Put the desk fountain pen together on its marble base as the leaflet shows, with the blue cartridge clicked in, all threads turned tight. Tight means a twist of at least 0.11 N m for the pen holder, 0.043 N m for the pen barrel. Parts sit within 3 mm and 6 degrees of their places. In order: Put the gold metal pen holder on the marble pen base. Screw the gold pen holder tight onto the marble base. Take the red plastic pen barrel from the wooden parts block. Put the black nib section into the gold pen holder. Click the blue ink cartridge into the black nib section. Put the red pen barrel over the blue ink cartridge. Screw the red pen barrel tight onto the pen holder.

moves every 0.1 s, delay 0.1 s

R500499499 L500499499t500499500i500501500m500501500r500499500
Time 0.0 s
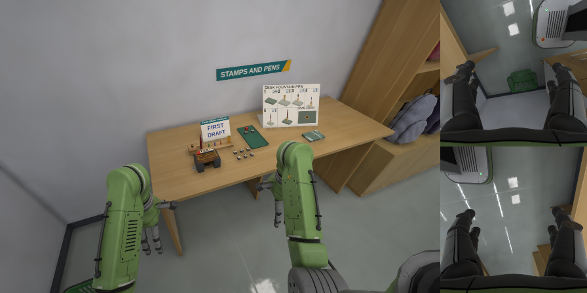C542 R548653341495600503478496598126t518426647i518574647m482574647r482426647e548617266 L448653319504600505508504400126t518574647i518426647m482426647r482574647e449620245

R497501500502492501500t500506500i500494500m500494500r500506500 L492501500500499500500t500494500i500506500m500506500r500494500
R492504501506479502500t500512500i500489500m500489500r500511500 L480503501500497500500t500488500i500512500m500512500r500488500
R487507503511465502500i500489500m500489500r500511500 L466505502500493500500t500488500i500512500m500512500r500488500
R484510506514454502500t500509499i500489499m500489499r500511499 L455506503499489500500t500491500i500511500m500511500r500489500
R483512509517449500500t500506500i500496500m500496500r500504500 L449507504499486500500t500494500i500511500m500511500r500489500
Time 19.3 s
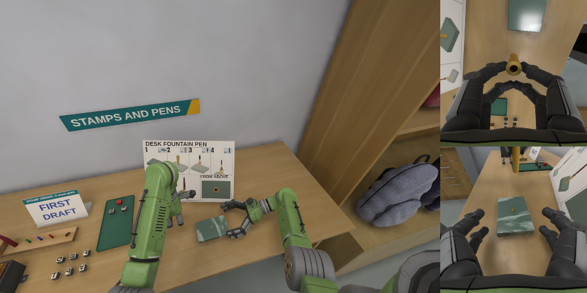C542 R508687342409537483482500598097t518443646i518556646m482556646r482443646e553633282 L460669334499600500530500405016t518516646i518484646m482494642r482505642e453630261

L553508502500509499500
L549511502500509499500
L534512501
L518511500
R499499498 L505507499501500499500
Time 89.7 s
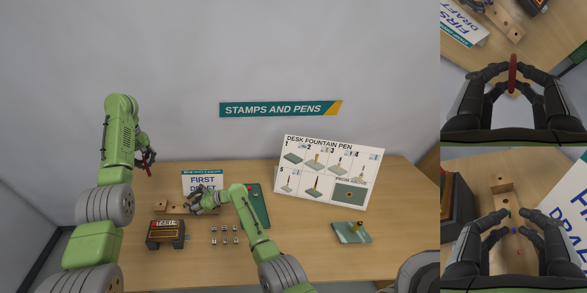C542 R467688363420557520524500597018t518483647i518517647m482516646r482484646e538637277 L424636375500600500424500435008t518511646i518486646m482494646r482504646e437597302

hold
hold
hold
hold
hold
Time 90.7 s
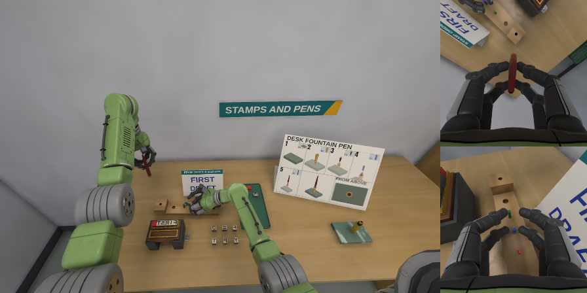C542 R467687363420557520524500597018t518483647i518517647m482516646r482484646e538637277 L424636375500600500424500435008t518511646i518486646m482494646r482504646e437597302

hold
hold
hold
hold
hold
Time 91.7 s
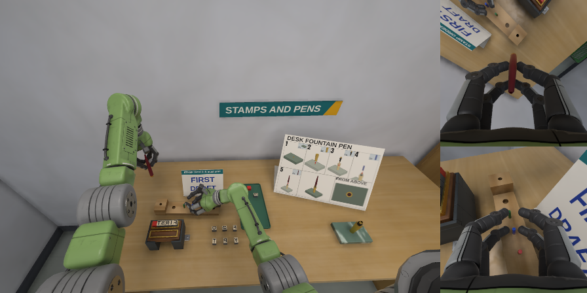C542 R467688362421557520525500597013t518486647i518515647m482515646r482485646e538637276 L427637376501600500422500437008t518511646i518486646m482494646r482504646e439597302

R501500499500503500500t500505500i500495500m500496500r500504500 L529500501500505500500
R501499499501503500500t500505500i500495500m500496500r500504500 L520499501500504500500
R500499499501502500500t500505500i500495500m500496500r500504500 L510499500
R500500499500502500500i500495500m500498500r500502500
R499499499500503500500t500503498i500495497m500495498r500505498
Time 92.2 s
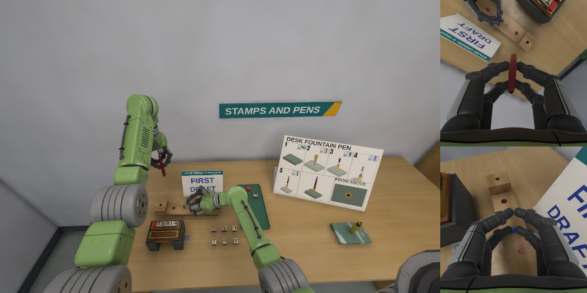C542 R467689362421557524529500596000t518493647i518508647m482510647r482490647e538638274 L439638377500600500417500444008t518511646i518486646m482494646r482504646e444597303

R500499498500503500500t500507496i500489494m500489495r500511495 Li500517493
R500499498500502500500t500502498i500496497m500495498r500504498
R500499499500502500500m500496498
R500499499500502500500t500502499
R500499499500502500500
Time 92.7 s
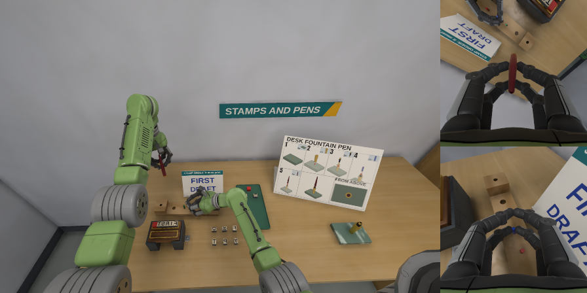C542 R467689363423557527533500594000t518494646i518507646m482509646r482490646e538638273 L439638377500600500417500444008t518511646i518486646m482494646r482504646e444597303

R500497499
R500495499500501500500
R501490499
R501485499500501500500
R503478500500507500500
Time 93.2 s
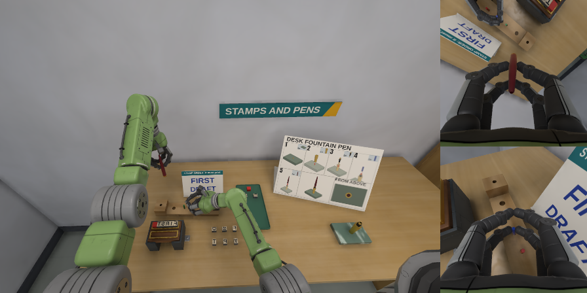C542 R467687363423557529535500594000t518494646i518507646m482509646r482490646e538638271 L439638377500600500417500444008t518511646i518486646m482494646r482504646e444597303

R505473502500513500500
R508471504500517500500
R510472506501518500500
R512474507501519500500
R514475508500520500500
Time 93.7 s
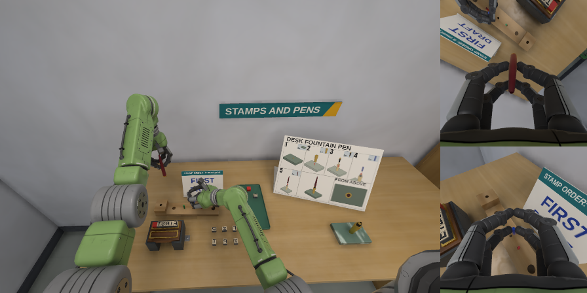C542 R470674365432557545555500583000t518494646i518507646m482509646r482490646e540636264 L439638377500600500417500444008t518511646i518486646m482494646r482504646e444597303

R515475509500520500500
R515476509500520500500
R514476509500520500500
R514476509500519500500
R511479507500515500500
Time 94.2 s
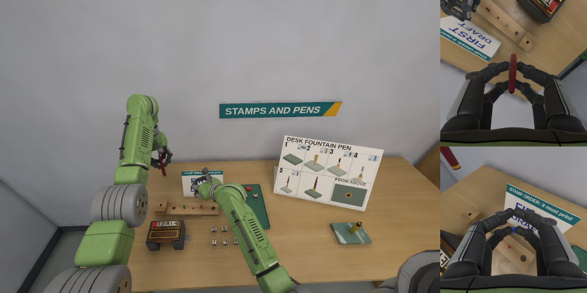C542 R478662371452558566581500559000t518494646i518507646m482509646r482490646e541633259 L439638377500600500417500444008t518511646i518486646m482494646r482504646e444597303

R509485504500510500500
R504492502
R502497500
hold
hold
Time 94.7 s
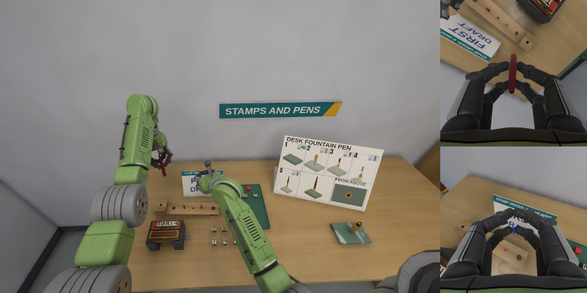C542 R482655373463558573589500546000t518494646i518507646m482509646r482490646e540631259 L439638377500600500417500444008t518511646i518486646m482494646r482504646e444597303

hold
Rt500502499i500497499 B499495496
B497487490
B494477482
B492468475
B489459468
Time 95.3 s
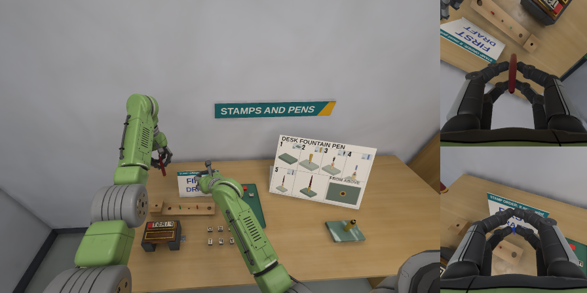C542 R483656373463558573589500546000t518494646i518507646m482509646r482490646e543631259 L440638377501600500417501444008t518511646i518486646m482494646r482504646e447597303

B487452462
B485446457
B484442453
B483438451
B482437449
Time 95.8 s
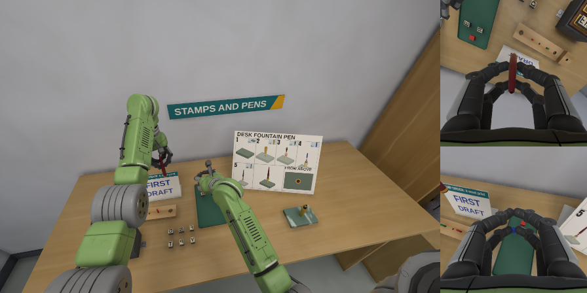C542 R482656373463558573589500546000t518494646i518507646m482509646r482490646e540631258 L439638377500600499417500444008t518511646i518486646m482494646r482504646e444597303

B482437449
B482438450
B484440452
B485444455
B487450460
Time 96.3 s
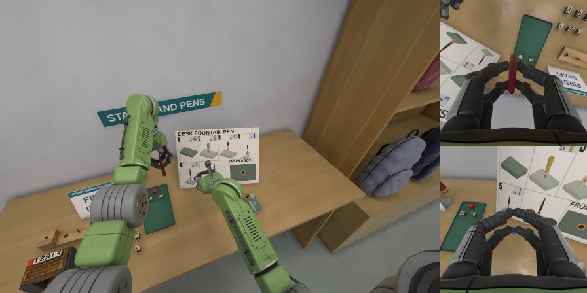C542 R482655373462558573589501546000t518494646i518507646m482509646r482490646e539631259 L439638377500600499417500444008t518511646i518486646m482494646r482504646e443597303

B488457466
B491465472
B493474479
B496483486
hold
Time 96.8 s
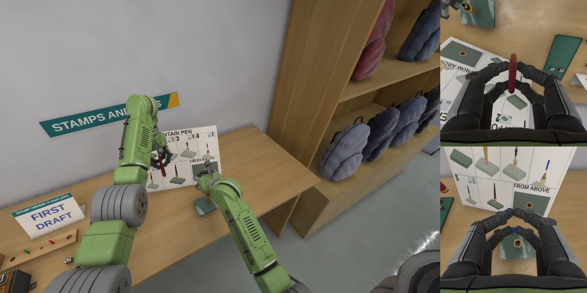C542 R481655373462557573589501546000t518494646i518507646m482509646r482490646e538631259 L438637377500600500417500444008t518511646i518486646m482494646r482504646e442597303

hold
hold
B500499500
hold
R502498497
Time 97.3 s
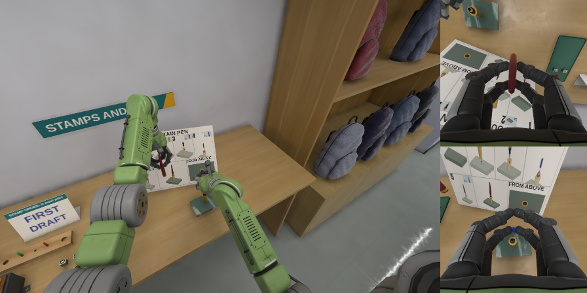C542 R483656373463558573589500546000t518494646i518507646m482509646r482490646e541631259 L439638377501600500417500444008t518511646i518486646m482494646r482504646e445597303

R499498496500499500500
R496498497
hold
hold
hold
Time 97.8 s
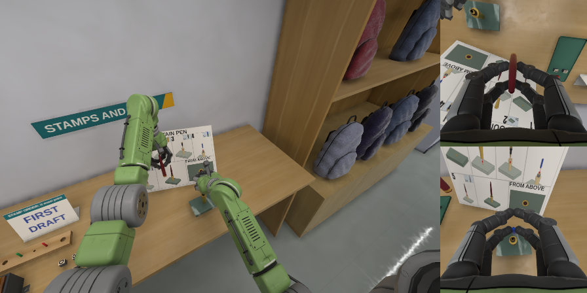C542 R480655373462558572589500547000t518494646i518507646m482509646r482490646e539631259 L439638377500600500417500444008t518511646i518486646m482494646r482504646e444597303

hold
hold
R502504497502500501500
R501510495
R501514495502500501500
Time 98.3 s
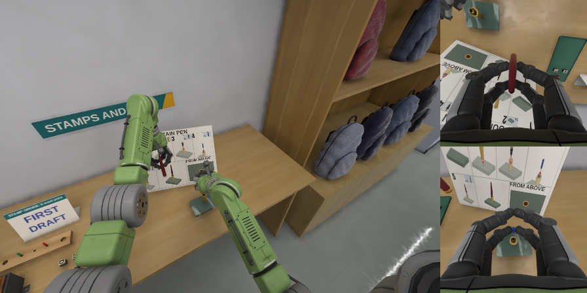C542 R481656373462557573589500546000t518494646i518507646m482509646r482490646e540631259 L439638377500600500417500444008t518511646i518486646m482494646r482504646e444597303

R501513496
R501513497501500501500
R500510498
R500507499
R500505499
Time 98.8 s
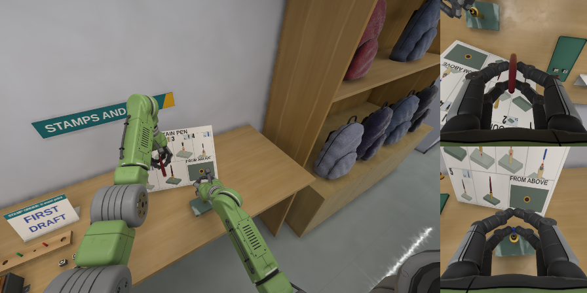C542 R481662371461555574589501546000t518494646i518507646m482509646r482490646e541634256 L439638377500600500417500444008t518511646i518486646m482494646r482504646e444597303

hold
hold
R501499499
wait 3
R500500499
R500502499
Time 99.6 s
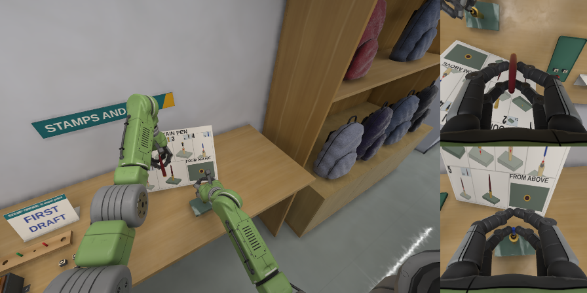C542 R481664371461555574589501546000t518494646i518507646m482509646r482490646e541634256 L439638377500600500417500444008t518511646i518486646m482494646r482504646e444597303

R500504499
R500504498
hold
hold
R500500499
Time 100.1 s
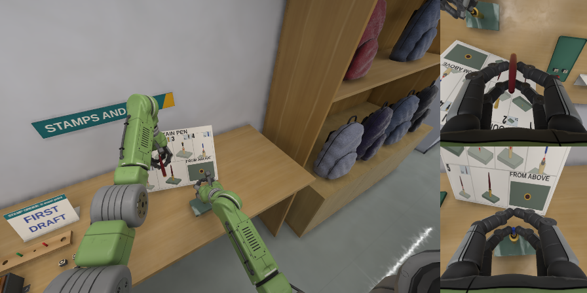C542 R481666371461555574589500546000t518494646i518507646m482509646r482490646e541634256 L439638377500600500417500444008t518511646i518486646m482494646r482504646e444597303

hold
hold
R501502499
R501505499
R500506499
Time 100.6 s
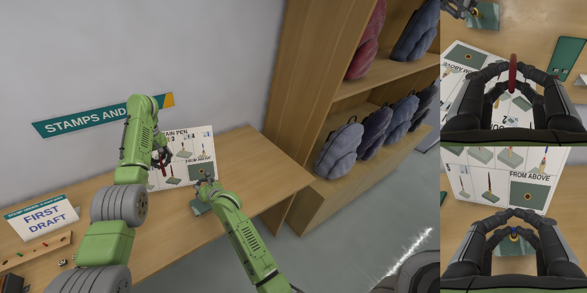C542 R481666371461555574589500546000t518494646i518507646m482509646r482490646e541634256 L439638377500600500417500444008t518511646i518486646m482494646r482504646e444597303

R500505499
R500503499
hold
hold
hold
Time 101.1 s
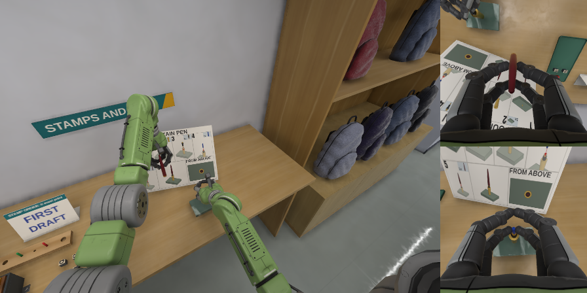C542 R481669371461555574589500546000t518494646i518507646m482509646r482490646e541635256 L439638377500600500417500444008t518511646i518486646m482494646r482504646e444597303

hold
R500500499
hold
hold
R500500499500499500500m500497499
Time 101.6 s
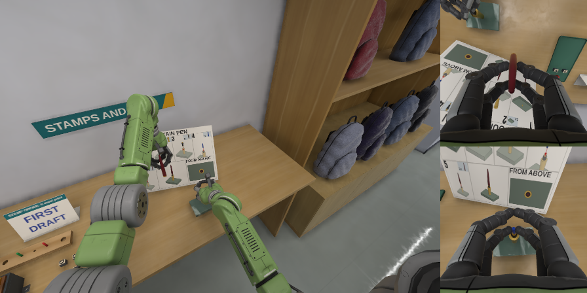C542 R481669371461555574589501546000t518494646i518507646m482509646r482490646e541635256 L439638377500600500417500444008t518511646i518486646m482494646r482504646e444597303

Rt500497500i500502500m500501500r500499500
R501499498t500489500i500510500m500508500r500493500
R502497496t500486500i500513500m500511500r500489500
R504493492m500510500
R506491489500499499500i500507501
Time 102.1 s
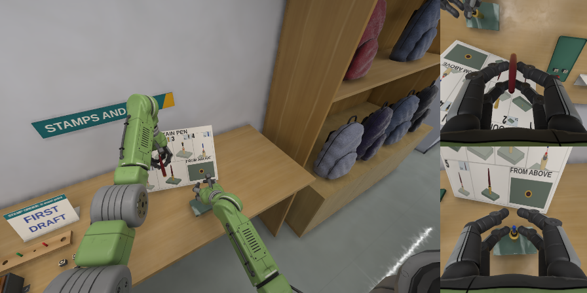C542 R481668370460555574588501547017t518483646i518516646m482517646r482483646e542635256 L439638377500600500417500444008t518511646i518486646m482494646r482504646e444597303

R505491489497498495500
R503492492493496490500
R500493497489493485500i500501500
R499495501487492483500
R498496503487491483500
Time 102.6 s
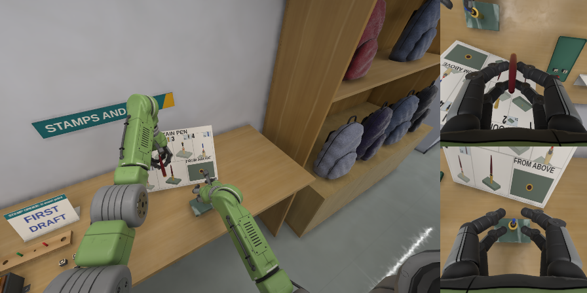C542 R483665367465569564584492554025t518479646i518521647m482521646r482479646e541632257 L439638377500600500417500444008t518511646i518486646m482494646r482504646e444597304

R498497503486490484500
R498496502486490484500 Li500518492
R498496502486490484500
R498497502485489485500
R498497502485488486500
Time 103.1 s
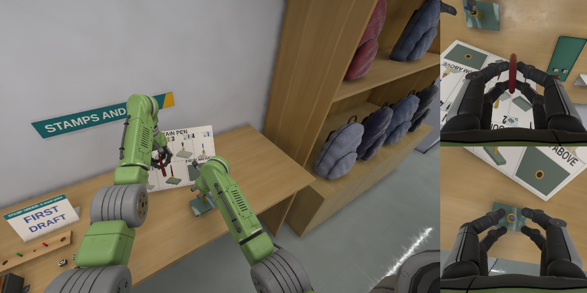C542 R482664368479590539569485571026t518479646i518521647m482521646r482479646e532621274 L439638377500600500417500444008t518511646i518486646m482494646r482504646e444597303

R498498503484488487500
R498498503484488488500
R498498503484488489500
R498498502485488490500e480473538
R497498503489491493500
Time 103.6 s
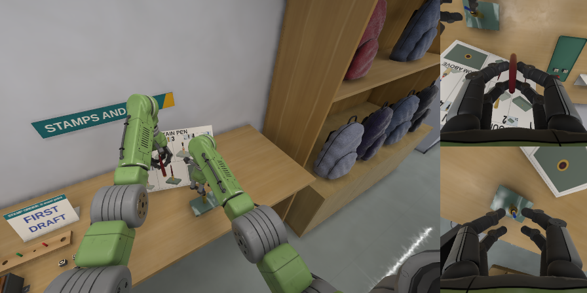C542 R481664369495600509549495587026t518479646i518521647m482521646r482479646e522607293 L439638377500600500417500444008t518511646i518486646m482494646r482504646e444597303

R497499504494496496500
R498499502
R500499500499499500500
hold
R501499499
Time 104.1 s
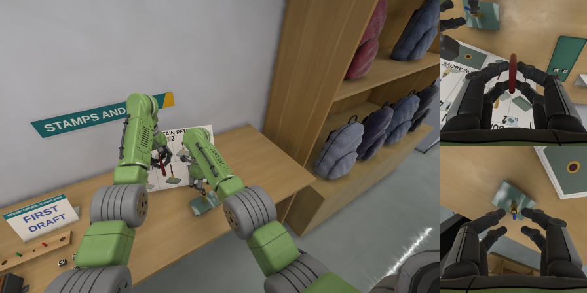C542 R480664370500600499543500591026t518479646i518521647m482521646r482479646e517600301 L439637377500600500417500444008t518511646i518486646m482494646r482504646e444596303

R501501498
R503506498
R505511498
R504513497
R502512498
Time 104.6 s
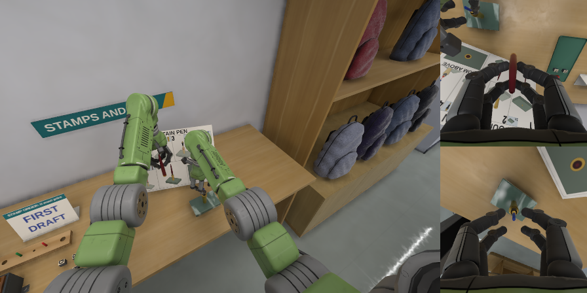C542 R482667370500600499543501590026t518479646i518521647m482521646r482479646e517601301 L439637377500600500417500444008t518511646i518486646m482494646r482504646e444596303

R502515498
R502520499
R501528499
R501534499
R501535498
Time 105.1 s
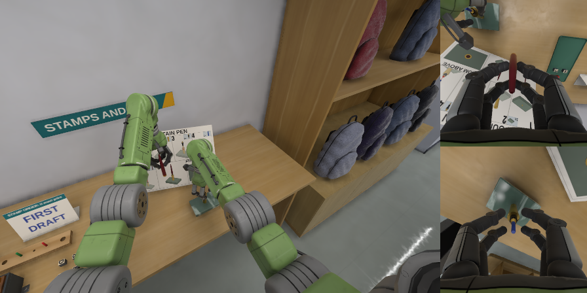C542 R482679370500600499543501590026t518479646i518521647m482521646r482479646e517605302 L439637377500600500417500444008t518511646i518486646m482494646r482504646e444597303

R501531499
R501524498501500500500
R501517498
R501513498
R501512497
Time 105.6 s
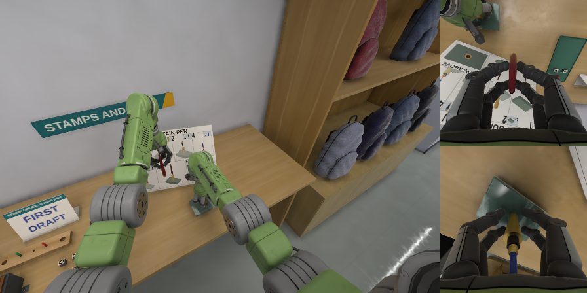C542 R482692370501600499543500590026t518479646i518521647m482521646r482479646e517611303 L439637377500600500417500444008t518511646i518486646m482494646r482504646e444596303

R501511497
R503515495
R504518495
R504520494
Rr500500501
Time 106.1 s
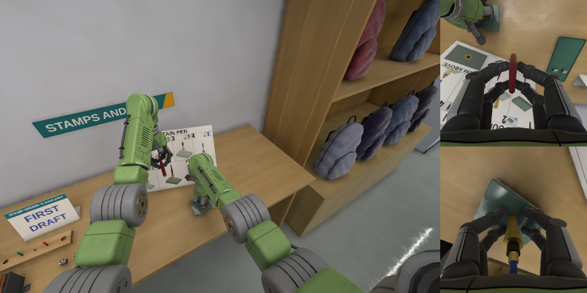C542 R481694372500600502543499590026t518479646i518521647m482521646r482479646e516611306 L439637378500600500417500444008t518511646i518486646m482494646r482504646e444597305

R504519494
R504512495
R503503496t500501500i500496499m500497500r500502500
R503490496t500505499i500491498m500492498r500507498
R502475497t500499500i500500501m500500501r500499500
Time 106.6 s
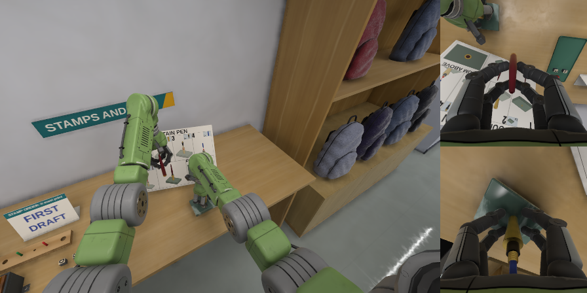C542 R482693371500600500543500590024t518480646i518520646m482520646r482480646e516611304 L439637378500600499417500444008t518511646i518486646m482494646r482504646e444596304

R501460498t500498501i500503501m500502501r500498501
R503455496
R507461493
R511470493
R510482495
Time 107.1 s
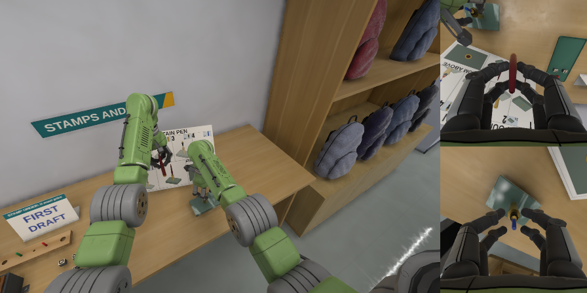C542 R483675369500600500543499590026t518479647i518521647m482520647r482479647e518606300 L439637377500600500417500444008t518511646i518486646m482494646r482504646e444596303

R507491497
R504497498
hold
hold
hold
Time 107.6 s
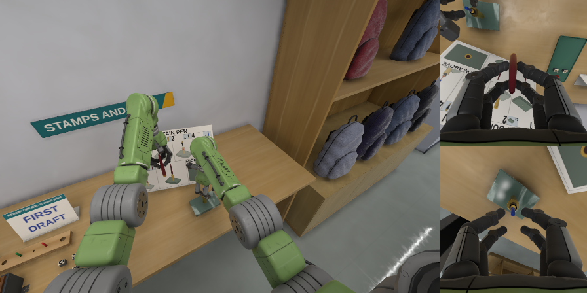C542 R486672368500600500543500590026t518479647i518521647m482520647r482479647e520604298 L439637377500600500417500444008t518511646i518486646m482494646r482504646e444596303

hold
R500499499500501500500t500503500i500497500m500497500r500503500
R500499499500503500500t500506500i500495500m500495500r500505500e499502502
R500499498500503500500i500495500m500495500r500505500e499505501 Le500499502
R500499497500503500500t500506500i500495500m500495500r500505500
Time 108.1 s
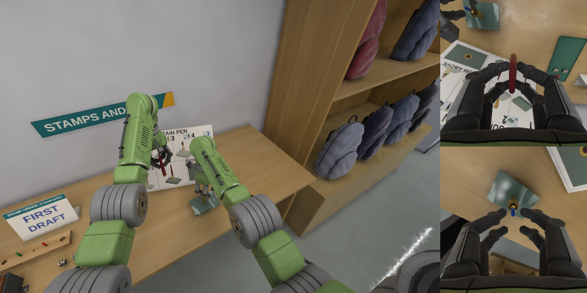C542 R486671368501600500545500589020t518483647i518518647m482518647r482482647e520604299 L439637377500600500417500444008t518511646i518486646m482494646r482504646e444596303

R500498498500503500500t500506500i500495500m500495500r500505500
R500499498500503500500t500506500i500495500m500495500r500505500
R501499498500503500500t500506500i500495500m500495500r500505500
R501500498500503500500t500506500i500494500m500494500r500505500
R501500498501503500500t500506500i500494500m500494500r500505500
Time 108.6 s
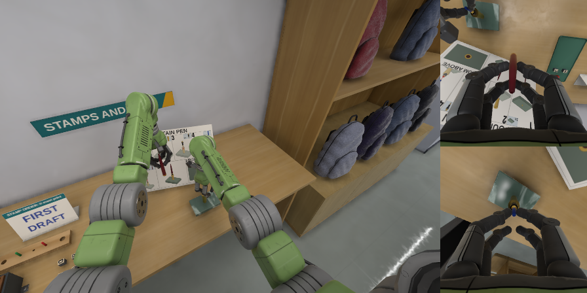C542 R485670368501600500550500587005t518491647i518512647m482511647r482489647e520604298 L439636377500600500417500444008t518511646i518486646m482494646r482504646e444596303

R500499498501503500500t500500499i500499500m500494500r500506500
R501500498500503500500t500504498i500495498m500497499r500503499
R501500499t500508496i500488495m500492496r500508496
R501498499500501500500t500513494i500483492m500487492r500513492
R500495499t500513494i500481491m500485492r500515492
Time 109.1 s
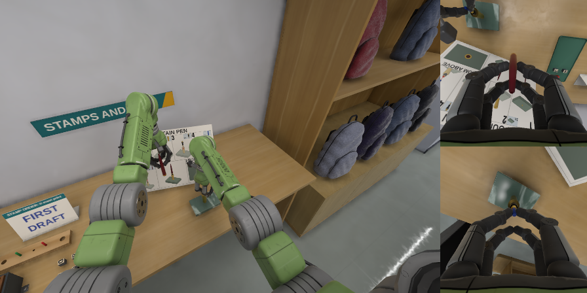C542 R485670367501600500553500585002t518493647i518511647m482506646r482493646e520604298 L439636377500600500417500444008t518511646i518486646m482494646r482504646e444596303

R500493498t500513494
R501493498
R501495498
hold
hold
